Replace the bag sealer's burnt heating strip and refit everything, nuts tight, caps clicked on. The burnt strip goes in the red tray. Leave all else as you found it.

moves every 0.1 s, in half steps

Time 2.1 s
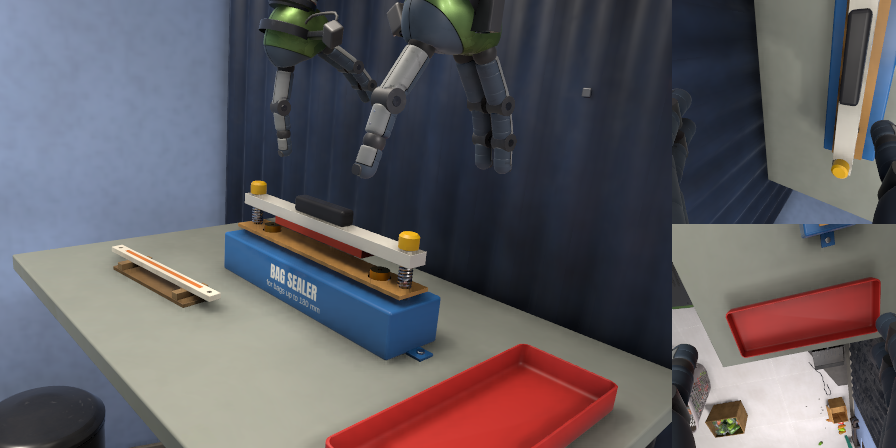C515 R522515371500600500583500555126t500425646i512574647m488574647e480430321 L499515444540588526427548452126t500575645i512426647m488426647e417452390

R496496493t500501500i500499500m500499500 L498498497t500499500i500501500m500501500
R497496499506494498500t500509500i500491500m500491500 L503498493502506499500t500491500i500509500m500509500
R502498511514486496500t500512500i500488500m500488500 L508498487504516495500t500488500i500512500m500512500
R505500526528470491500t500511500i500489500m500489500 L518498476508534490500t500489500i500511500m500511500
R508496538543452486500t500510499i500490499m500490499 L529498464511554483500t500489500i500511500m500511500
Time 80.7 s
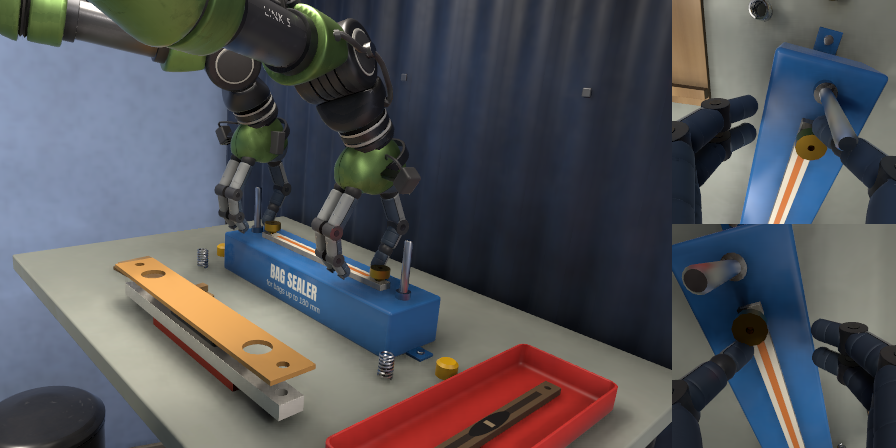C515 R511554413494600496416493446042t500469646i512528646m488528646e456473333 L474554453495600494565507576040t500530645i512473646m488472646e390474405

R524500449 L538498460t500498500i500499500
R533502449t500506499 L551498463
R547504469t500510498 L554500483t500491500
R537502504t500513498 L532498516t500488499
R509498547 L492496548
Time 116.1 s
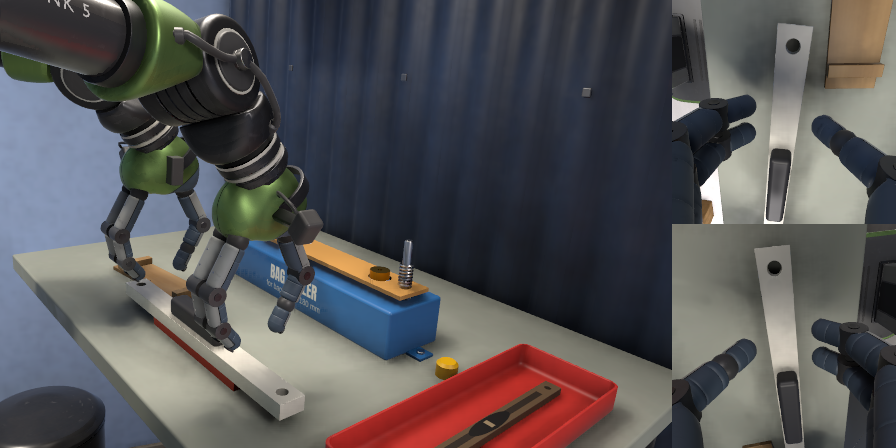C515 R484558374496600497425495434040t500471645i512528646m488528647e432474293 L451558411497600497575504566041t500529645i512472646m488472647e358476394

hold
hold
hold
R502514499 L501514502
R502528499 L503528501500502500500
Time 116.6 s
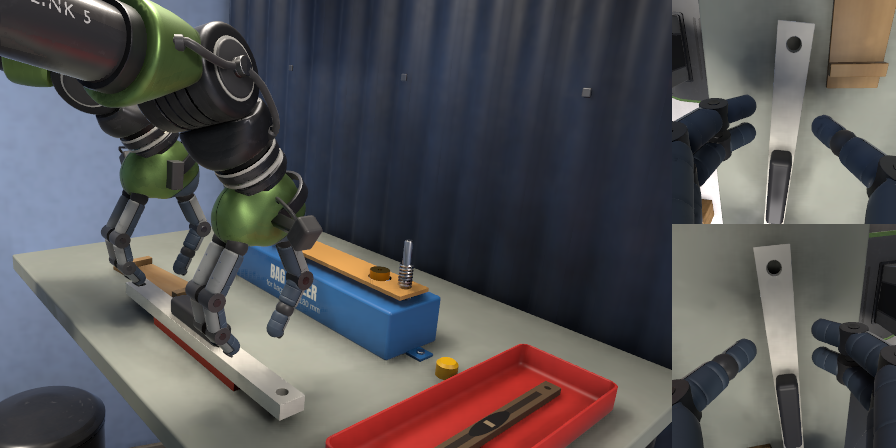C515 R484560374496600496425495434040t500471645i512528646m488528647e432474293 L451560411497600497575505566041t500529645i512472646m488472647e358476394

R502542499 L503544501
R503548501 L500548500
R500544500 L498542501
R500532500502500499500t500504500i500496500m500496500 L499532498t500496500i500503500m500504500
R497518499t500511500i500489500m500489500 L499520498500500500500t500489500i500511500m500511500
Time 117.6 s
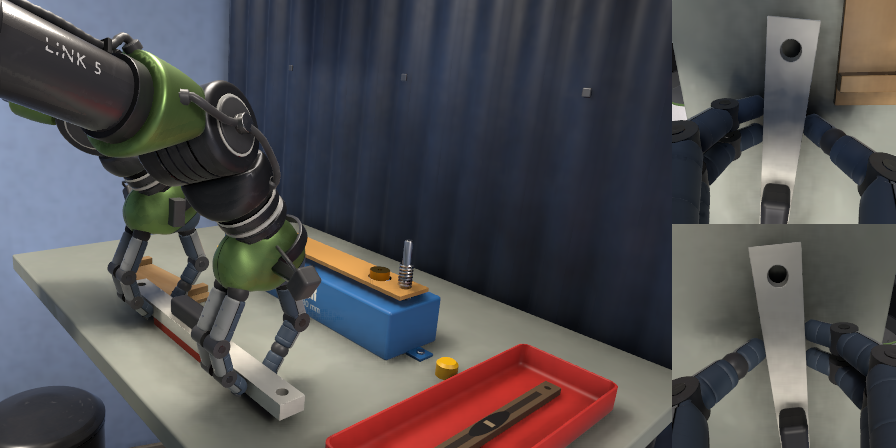C515 R484570374496600497425495434025t500480645i512521646m488521646e434475297 L451570412496600497575505565026t500522645i512479647m488479647e362476394

Rt500515494i500488496m500487496 Lt500498500i500501500m500503499
R500494500t500514495 L500494500t500492497i500506498m500507497
R502470504 L502470504t500486495i500510497m500511496
R508440512i500489497 L508442512t500484494i500512496m500513496
R525412535 L527414534m500513496
R546398560 L545400558
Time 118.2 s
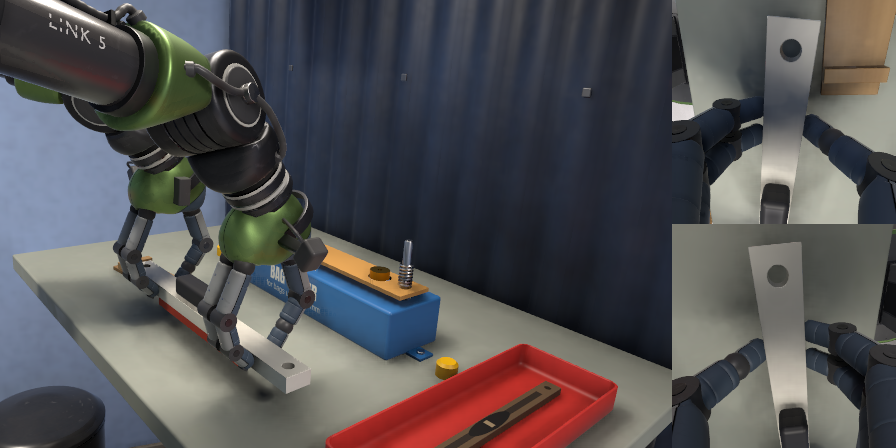C515 R486562376496600497425495434023t500481644i512521646m488520646e434475296 L453562414496600497575505565023t500520645i512480646m488480647e361476394

R563396583 L564396580
R573404594 L573404594
R579416602 L579414602
R583424605 L584424607
R583434609 L584436608
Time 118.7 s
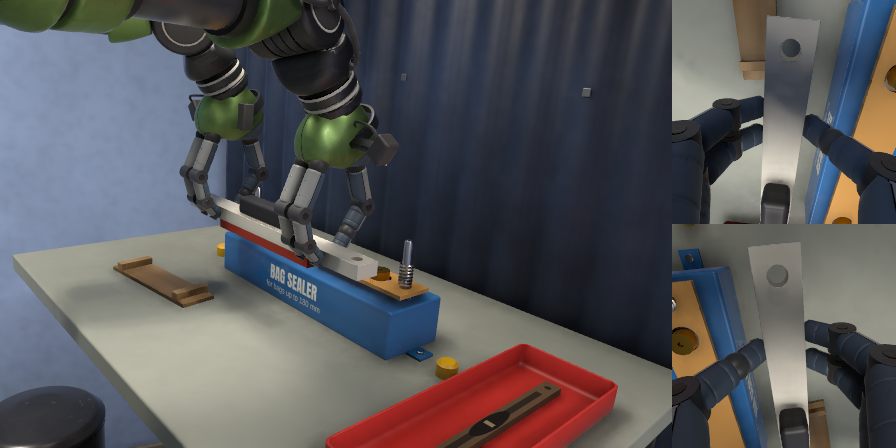C515 R502542396496600497425495434023t500481644i512520646m488520646e444476314 L469542434496600496575505565023t500520645i512480646m488480647e376476397

R582448607 L584448607
R569476589 L566478588
R548502564 L548502564
R524512533 L525512535
L510506513
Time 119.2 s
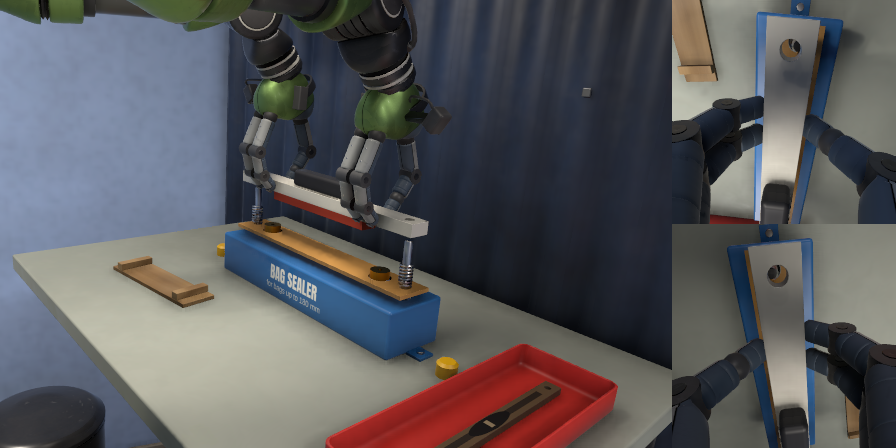C515 R516538414496600496425495434023t500481644i512520646m488520646e456473332 L482538452496600496575506565023t500520645i512480646m488480647e393473406

R500500500
hold
hold
R500500500 L499500498
R500502500 L500502500
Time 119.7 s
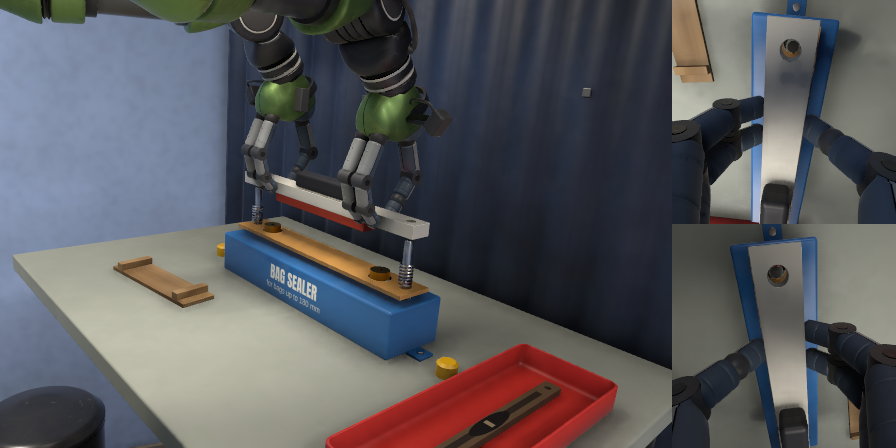C515 R516539414496600497425495434023t500481644i512520646m488520646e457473333 L483539452496600497575505565023t500520645i512480646m488480647e393473406

R499502498 L499504498
R496502497 L497504499
R496506497 L496506497
R496510497 L496510497
R499520498 L499518498
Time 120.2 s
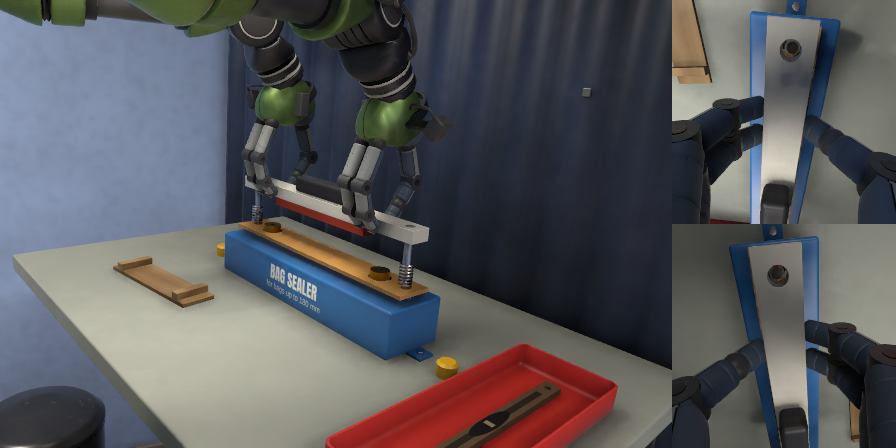C515 R516540414496600497425495434023t500481644i512520646m488520646e457473333 L483541452496600497575505565023t500520645i512480646m488480647e393473406

R499526498 L499526498
R500526500 L499526498
R499522498 L497524499
R497516499 L497516499
R497510499 L497510499
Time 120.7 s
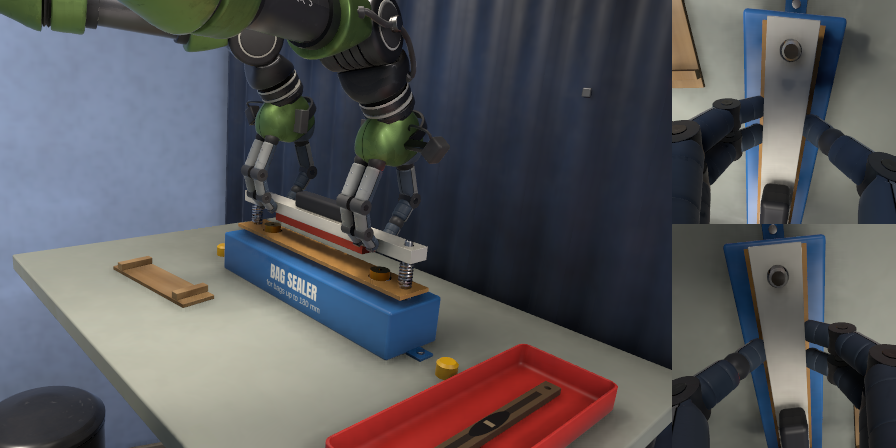C515 R516546414496600497425495434023t500481644i512520646m488520646e457473334 L483546452496600497575505565023t500520645i512480646m488480647e394472406

hold
hold
hold
R499500498t500510497i500491497m500491497 L499500498t500489496i500509497m500510497
Rt500503499i500497499m500497499 L499502498t500496499i500503499m500503499
R499500498t500499500i500501500m500501500 Lt500501500i500499500m500499500
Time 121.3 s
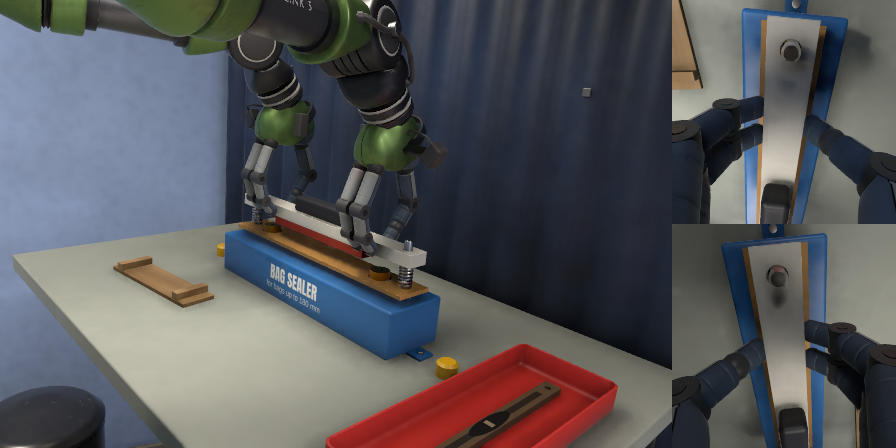C515 R516547414496600497425495434023t500480644i512521646m488521646e458473334 L483547452496600497575505565023t500520645i512480646m488480647e395472406

Rt500498500i500502500m500502500 Lt500502500i500498500m500498500
R499494498t500497500i500503500m500503500 L496496497t500503500i500497500m500497500
R499488498t500497500i500503500m500503500 L497488499t500504500i500496500m500496500
R498470496 L497468499
R501452493500502500500t500497500i500502500m500502500 L493452503500498500500m500497500
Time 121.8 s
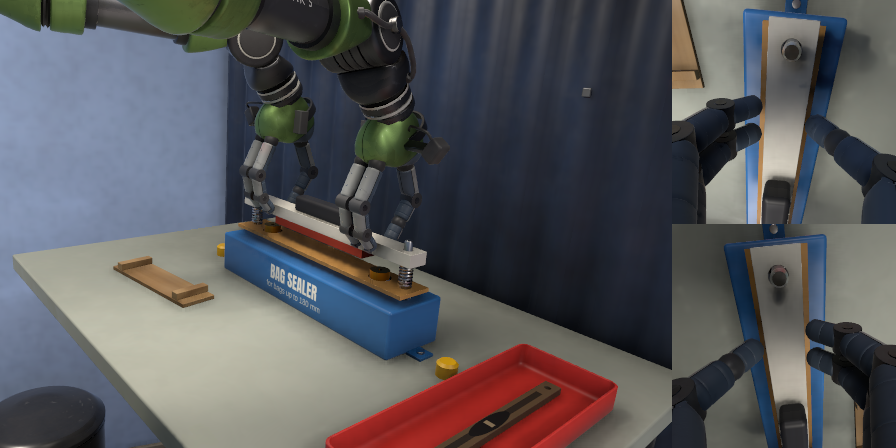C515 R516545414496600497425495434031t500476645i512524646m488524646e457473333 L483545452496600497575505565033t500525645i512475646m488476647e394472406

R518444472500506500500i500502500m500502500 L475444523500494500500t500502500
R537452447498512501500t500499501i500500501m500500501 L452452545498488501500t500500501i500501500m500501500
R556484423498518501500t500504499i500496499m500496499 L432482567499482503500i500501500m500501500
R568518410498520501500t500500501i500499500m500499500 L420516580499480503500t500499500
R568552410499522503500 L421550581499480503500
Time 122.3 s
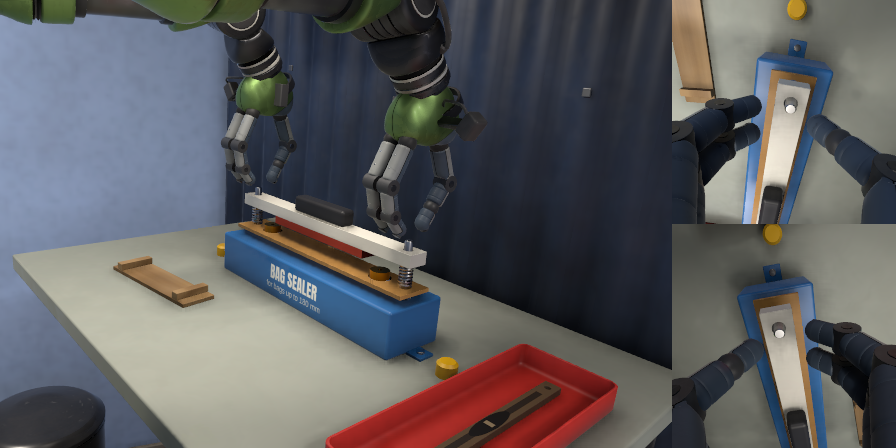C515 R525539403496600497419495441030t500476645i512523646m488523646e457474329 L472539463496600496569506572034t500526646i512475646m488475647e389474407

R563576417498520501500 L429574574498482501500
R552596431498516501500 L440594561500484500500
R539604446498512501500 L453606546501488502500
R523596465 L469596528501492502500
R511576481 L482578513
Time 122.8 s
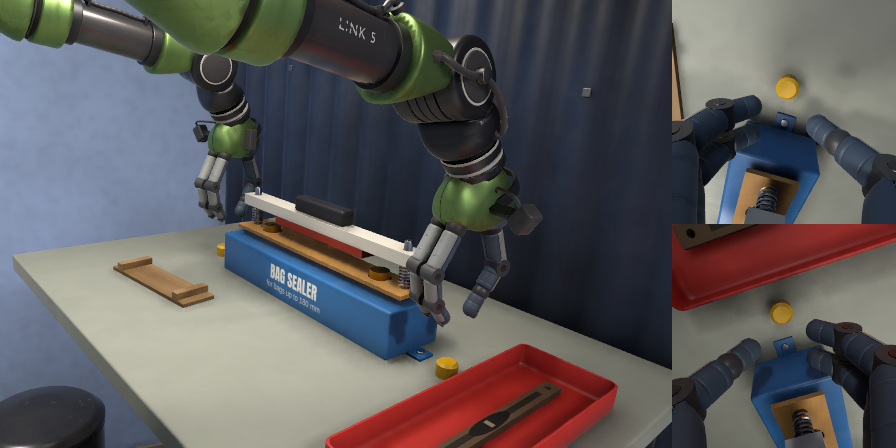C515 R535557390493600497413493451033t500474646i512524646m488524646e462473329 L461557475496600494561508579033t500525645i512476646m488475647e390473412

R503546492 L493544503502498499500
L495520498
hold
hold
hold
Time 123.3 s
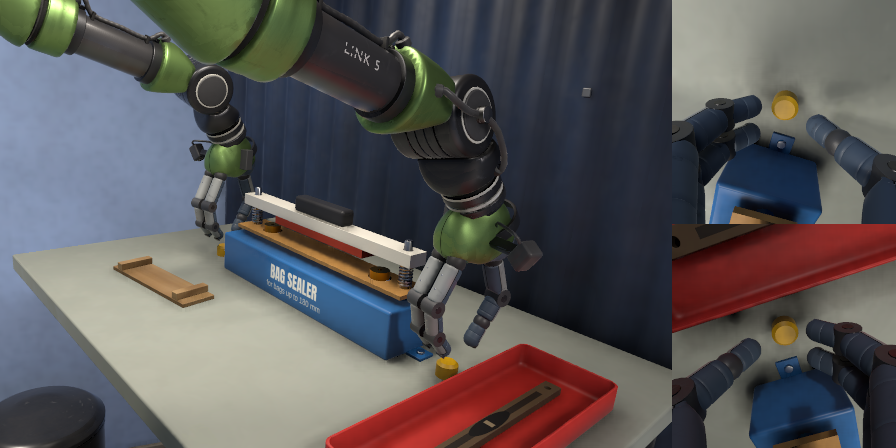C515 R536565388494600497413493451033t500474646i512524646m488524646e464472330 L459565476496600494560507580033t500525645i512476646m488475647e391472413

R498508501 L500508500
R498520501 L500520500
R498528501 L500528500
R499532498 L497532499
R497528499 L497528499
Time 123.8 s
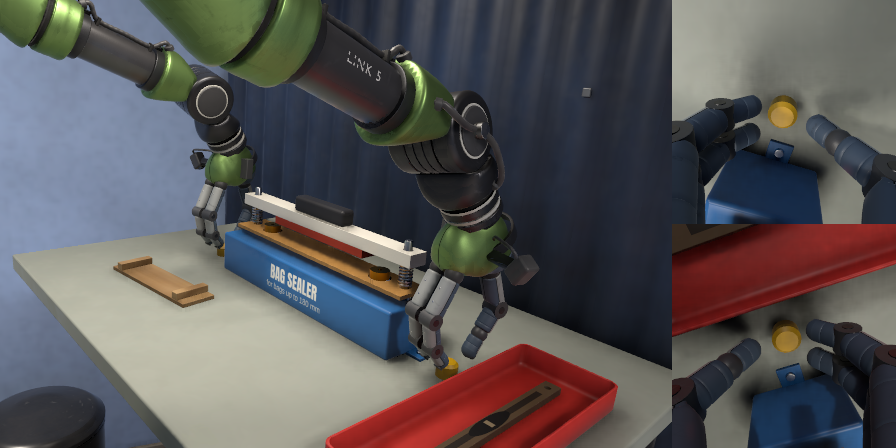C515 R536568389494600496413493451033t500474646i512524646m488524646e466471332 L460568476495600494560507580033t500525645i512476646m488475647e393471415

R496520497t500505500i500496500m500496500 L497520499t500496500i500504500m500504500
R497512499t500512500i500489500m500489500 L499512498t500489500i500511500m500512500
R499508498t500505498i500497499m500497499 L496508497t500496499i500503499m500504499
Rt500503500i500498500m500498500 Lt500498500i500502500m500503500
Rt500501500i500496500m500495500 Lt500496500i500504500m500505500
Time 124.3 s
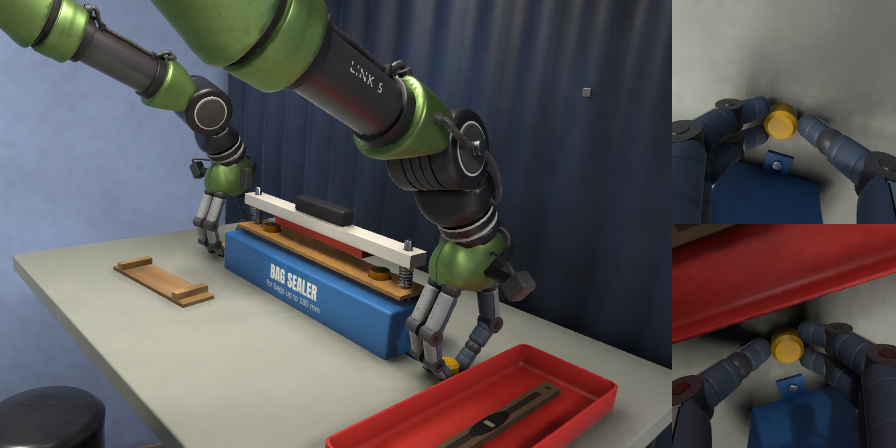C515 R536572389494600497413493451020t500482645i512519646m488519646e468470334 L459572476496600494560507580020t500519645i512481646m488482646e395470417

Rt500498501i500496501m500496501 Lt500497501i500504501m500504500
Ri500496500m500495500 Lt500496501m500505500
Rt500503499i500498499m500498499 Lt500497499i500502499m500503499
R499496498t500510496i500494497m500494497 L499498498t500491496i500507497m500508497
R497472499t500516494i500491496m500490496 L499474498t500486493i500511495m500513495
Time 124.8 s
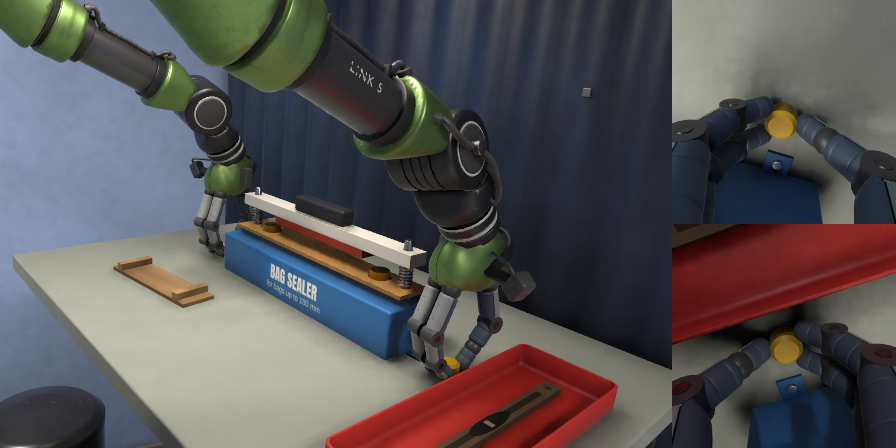C515 R536572388494600497413493451016t500483645i512516646m488516646e468471334 L459572476496600495560507580016t500517645i512484647m488484647e395470417

R496440502i500490496m500489496 L501442497t500485493i500511495
R490402507i500489496 L506400490i500512496m500514495
R484374517 L514374482
R474362530m500488496 L528362469i500512496
R466366545500500500500 L540366459
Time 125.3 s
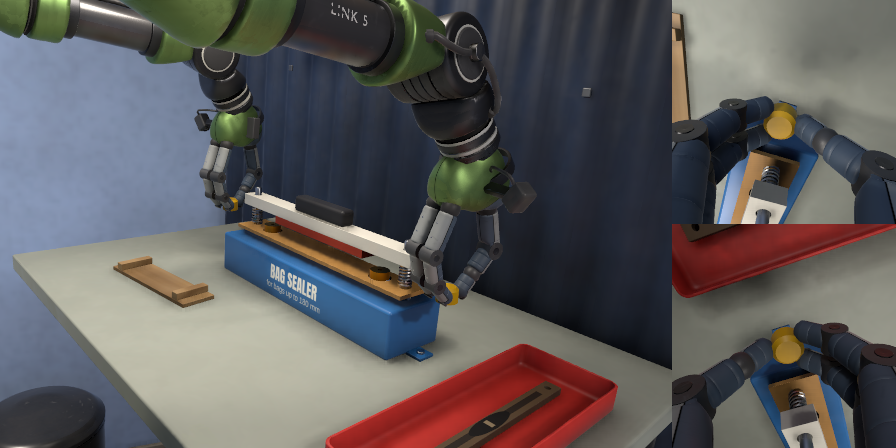C515 R534552391494600497413493451014t500484644i512516646m488516646e460474328 L462552474496600495560507580014t500515644i512484646m488484647e389473410

R456386561 L555384448
R450412572 L563410441
R458460560 L554458450
R469502541 L537502465
R483518519 L517518481
